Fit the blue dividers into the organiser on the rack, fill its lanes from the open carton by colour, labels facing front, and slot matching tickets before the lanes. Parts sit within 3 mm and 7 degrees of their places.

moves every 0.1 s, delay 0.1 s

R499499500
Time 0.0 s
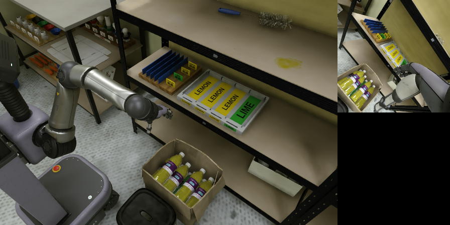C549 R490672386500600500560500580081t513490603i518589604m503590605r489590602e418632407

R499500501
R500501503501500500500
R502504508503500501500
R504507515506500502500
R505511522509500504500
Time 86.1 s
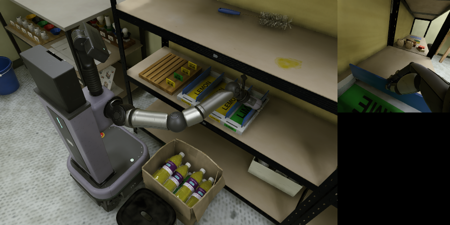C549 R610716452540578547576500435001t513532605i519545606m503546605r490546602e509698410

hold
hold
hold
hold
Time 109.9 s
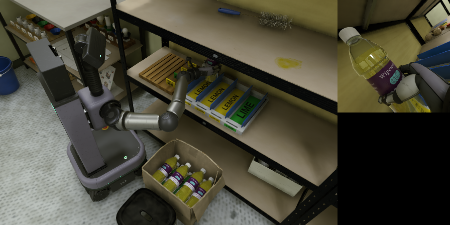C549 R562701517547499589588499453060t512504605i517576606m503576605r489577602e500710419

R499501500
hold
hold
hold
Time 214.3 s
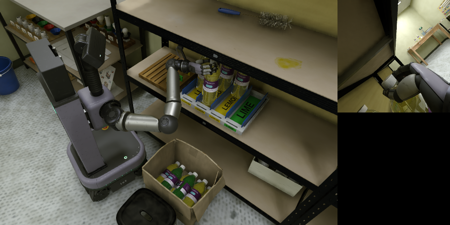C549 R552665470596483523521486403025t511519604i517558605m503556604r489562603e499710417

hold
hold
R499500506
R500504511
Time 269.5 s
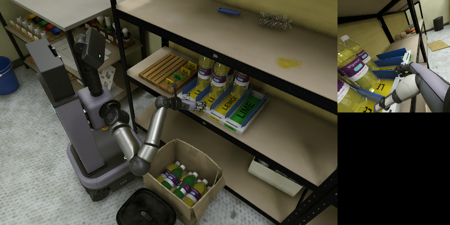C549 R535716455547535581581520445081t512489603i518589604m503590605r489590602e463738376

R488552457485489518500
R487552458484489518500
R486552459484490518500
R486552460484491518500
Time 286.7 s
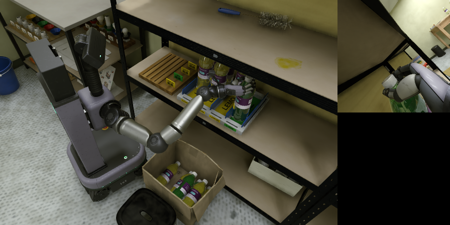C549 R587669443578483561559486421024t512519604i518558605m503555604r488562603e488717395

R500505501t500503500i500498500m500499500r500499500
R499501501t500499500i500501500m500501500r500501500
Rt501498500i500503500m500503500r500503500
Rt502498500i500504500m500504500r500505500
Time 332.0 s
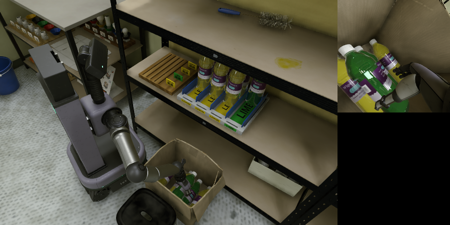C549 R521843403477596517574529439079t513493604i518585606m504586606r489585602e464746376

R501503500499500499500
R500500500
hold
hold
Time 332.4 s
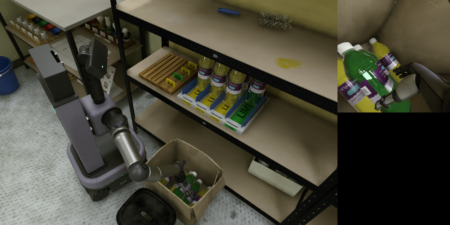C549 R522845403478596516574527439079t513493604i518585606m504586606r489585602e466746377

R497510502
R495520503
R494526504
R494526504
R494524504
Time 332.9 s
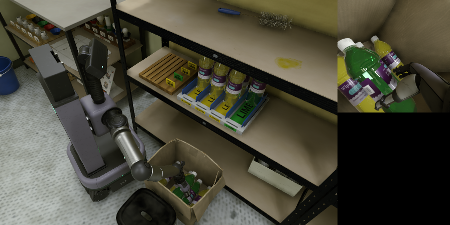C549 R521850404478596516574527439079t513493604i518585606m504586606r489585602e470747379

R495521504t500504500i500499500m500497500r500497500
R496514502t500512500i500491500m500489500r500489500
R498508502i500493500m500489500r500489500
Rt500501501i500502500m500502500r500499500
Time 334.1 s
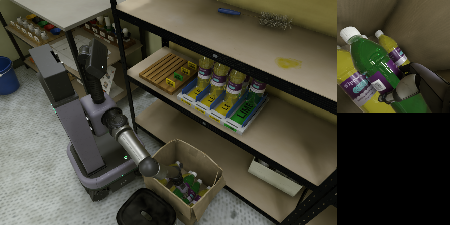C549 R519858405478596516574528439061t513506606i517580607m504578606r489579602e477748384

R505440504506504496500e450493472
R504425502507503496500t499525497
R503419501507501496500
R502417501506500496500
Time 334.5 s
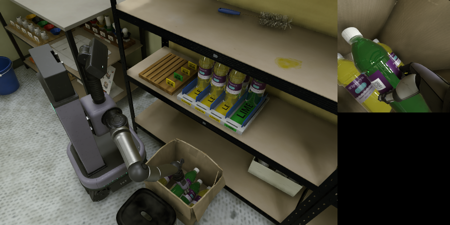C549 R520839407482596523573529438060t514506606i517580607m503578606r489579602e459745374

R501419501505499497500
R501420501505499497500
R501421500504499498500
R501421500504499498500
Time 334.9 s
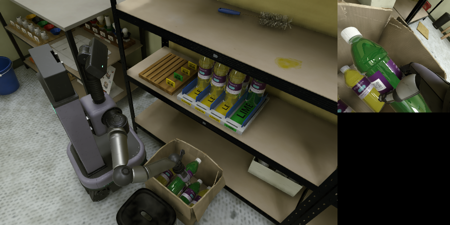C549 R521814407485595528574530440060t513506606i517580607m503578606r489579602e446744371

R501425501504498498500
R500445501
R500468501502499499500
hold
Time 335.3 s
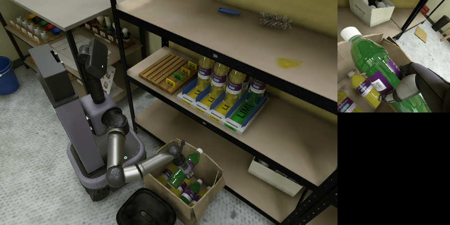C549 R521795407486594532576531442060t513506606i517580607m503578606r489579602e442744370

hold
R500498500
R500498500t499525497i501484501
R501495500500501498500
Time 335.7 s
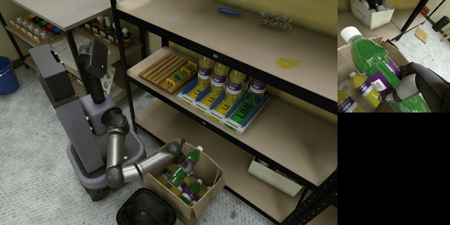C549 R521792407486593533576531443060t513506606i517580607m503578606r489579602e441744370

R504488500501502494500
R507480499503503488500i500486501m500493499r501492501
R511472498505505483500
R513466497507506479500
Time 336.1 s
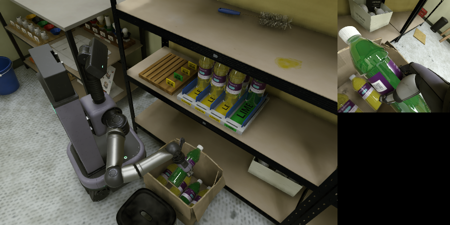C549 R522789407494594535577527442059t511506606i518578607m503578606r489579602e438745370

R514463498507506477500
R515463498507506476500t502525497i500487501r500494500
R514463498507507476500
R514463498508507476500
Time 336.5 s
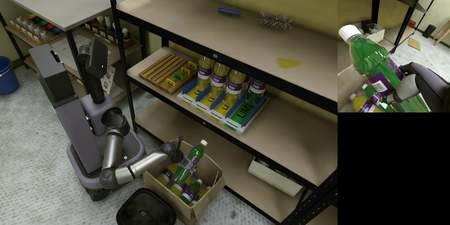C549 R527780407516590541578514439059t510506606i518578607m503578606r489579603e434748371

R514463499508507476500t504525497r500493500
R515462500507507476500
R516461500507508476500
R517458502507509477500
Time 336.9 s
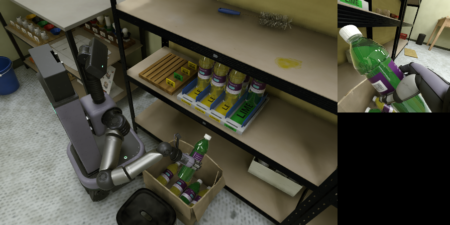C549 R534767407545576546574497432059t511506605i517578607m503578605r489579602e430755372

R518455503507510477500
R520451505507512478500
R521448507507513478500
R523445509507514479500
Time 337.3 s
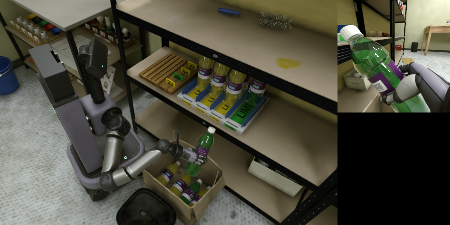C549 R540755407565561546565487425059t511506605i517578607m503577605r489578602e433758372

R524441511507516480500
R525437513507517482500
R526434516507519483500
R526432518507520485500t505526497i500488501m500494500
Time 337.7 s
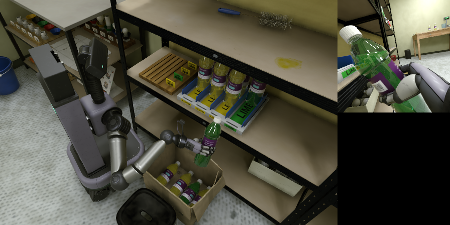C549 R550735410585539536545481413059t511506605i517578607m503577605r489578602e452756374

R526432519507520486500
R527432521507520487500
R528433522507521488500
R531435526508521488500
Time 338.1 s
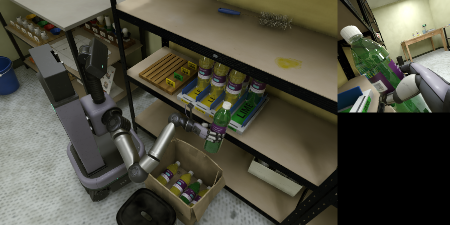C549 R559714415596523518522483404059t511506605i517578607m503577606r488578602e474743381

R534438530508521488500
R537447537509520488500
R542460545509518489500
R543475551509515490500
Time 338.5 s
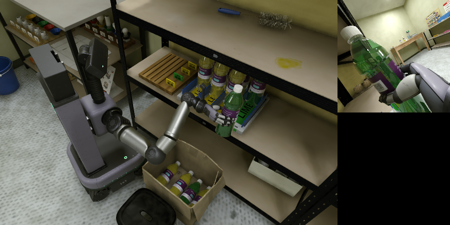C549 R571695424599509496497492400059t511506605i516578607m502577606r488578602e491728400

R542489551506510493500
R535504544504506495500
R526518533
R518524521
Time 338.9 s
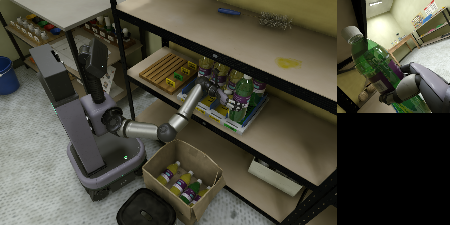C549 R584692439599502485485500401059t511506605i516578607m502577606r488578602e500721419

R511523512
R506515506
R502507503
hold
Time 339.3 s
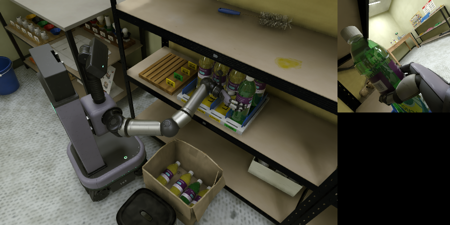C549 R588700443599502485485500401059t511506605i516578607m502577606r488578602e501723422

hold
hold
hold
hold
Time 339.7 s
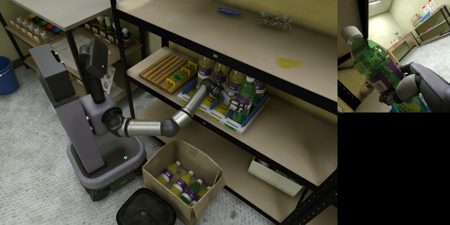C549 R589700443599502485485500401059t511506605i516578607m502577606r488578602e501723422

hold
R498495500
hold
hold
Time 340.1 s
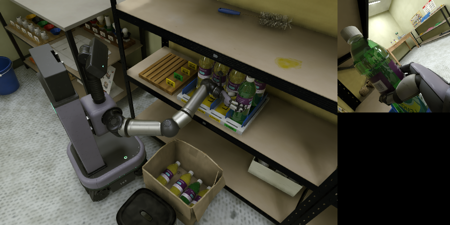C549 R589700443599502485485500401059t511506605i516578607m502577606r488578602e501723422

hold
hold
R500499501
R501502502500499501500
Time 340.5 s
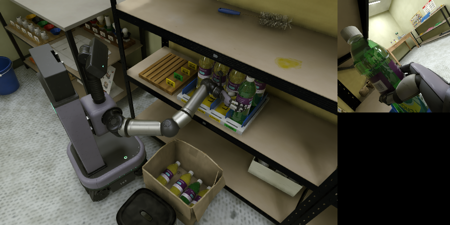C549 R589700443599502485485500401059t511506605i516578607m502577606r488578602e501723422

R502506502e502507501
R501509502
R500509501
R499509501t504519499i501492501m501496500r500495500
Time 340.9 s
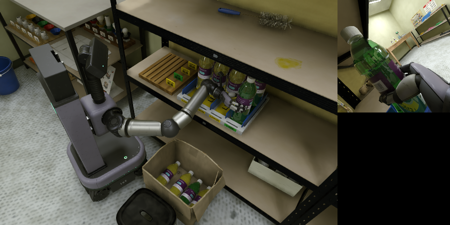C549 R590703444599503486486500401059t511506605i516578607m502577606r488578602e501725422

R498504500t501507500i500497500m500498500r500498500
R498500500t500499500i500501500m500501500r500501500
Rt500498500i500502500m500502500r500502500
Rt501498500i500503500m500503500r500503500
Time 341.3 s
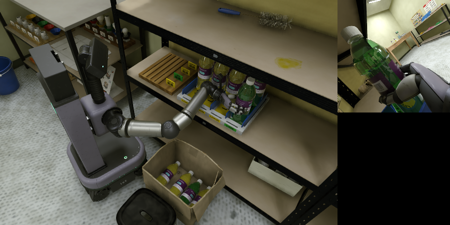C549 R590705444599503486486500401064t510503605i516580606m502579606r488580602e501726422

Rt501498501i500502500m500504500r500504500
Rt502488499i501504499m500510500r501509500
Rt503487498i502504499m501509500
Ri502505498r501505500
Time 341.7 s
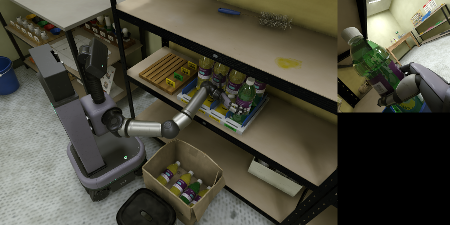C549 R589705444599503486486500401078t511496605i516586605m502586606r488587602e501726422

Rt501496499
Ri500502499
Rt500501500r501500500
Ri500503499
R500500500
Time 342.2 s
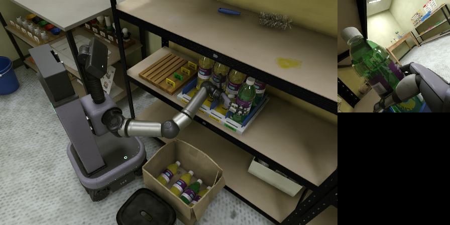C549 R589705444599503486486500401081t513490603i518587605m503590606r490590602e501726422

Ri500504499
Ri500501499
hold
hold
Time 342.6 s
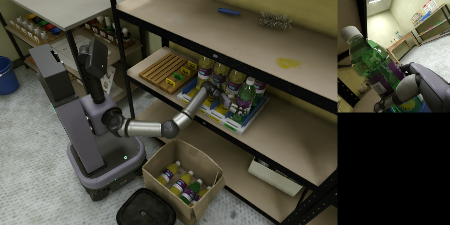C549 R590705444599503486486500401081t513490603i518589604m503590606r490590602e501726422

hold
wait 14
R500500500500494498500
R500501500500488497500
R500501499500483497500
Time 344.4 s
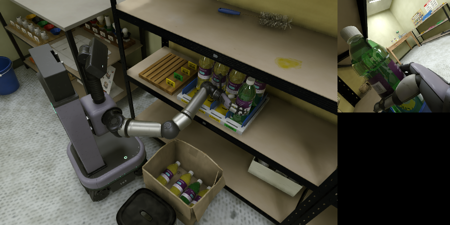C549 R590705444600501491491500400081t513490603i518589603m503590606r490590602e501727419

R499500499500481498500
R499500499500480499500
R499499498500480499500
R499499498500480500500
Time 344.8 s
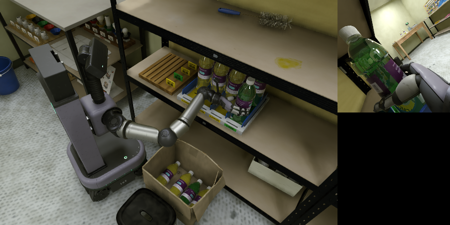C549 R590706444600500509509500400081t513490603i518589603m503590606r490590602e498729412

R499499498500480500500
R500499499500480500500
R500499499500480500500
R500499499500480500500
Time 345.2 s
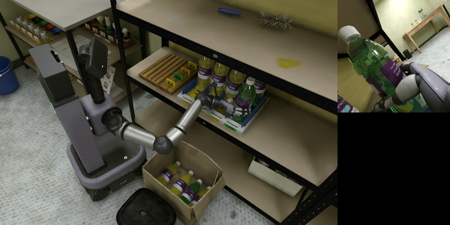C549 R590706444594500533533500406081t513490603i518589603m503590606r490590602e493732401

R500499499500481500500
R500499499500481499500
R500499499500480499500
R500499499500480500500
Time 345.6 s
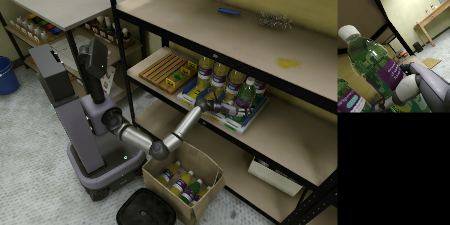C549 R590706444586500550550500414081t513490603i518589603m503590606r490590602e490734397

R500499499500480500500
R500498499500480500500
R500499499500480500500
R500499499500480500500
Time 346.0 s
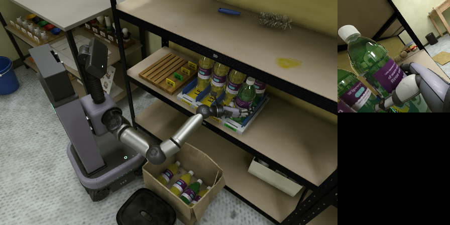C549 R590706445571500571571500429081t513490603i518589603m503590606r490590602e486736392

R500499499500481499500
R501498499500484499500
R501498499500487499500
R500498500500489500500
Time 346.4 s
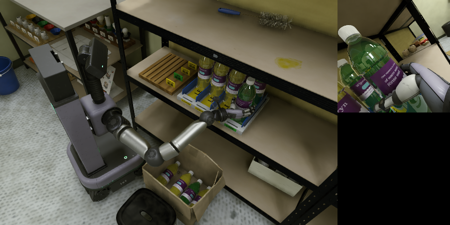C549 R590706445558500582582500442081t513490603i518589603m503590606r490590602e485736390

R500499500500490500500
R500499500500490500500
R500499500500490500500
R500499500500490500500
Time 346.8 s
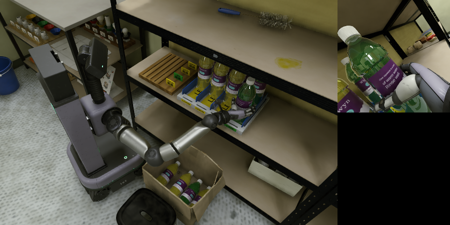C549 R590706445548500588588500452081t513490603i518589603m503590606r490590602e485736391

R500499500500490500500
R500499500500490499500
R500499501500490499500
R500499501500490499500
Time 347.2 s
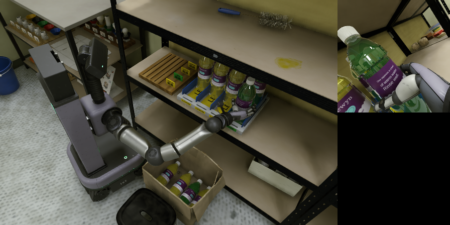C549 R590706445536500593593500464081t513490603i518589603m503590606r490590602e486736392

R500499501500490500500
R500499501500490500500
R500498501500490500500
R500499501500490500500
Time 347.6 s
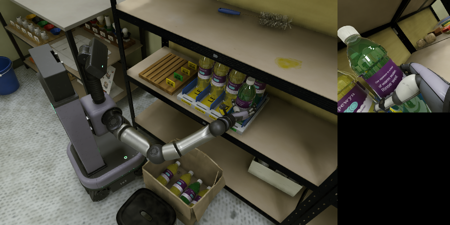C549 R590706445527500596596500473081t513490603i518589603m503590606r490590602e487735393

R500499500500491499500t500509502i500492502m500496500r500496500
R499499501500493499500t500516502i500483502m500488500r500488500
R499499502t500515501
Rt500503500i500495500m500489499r500489500
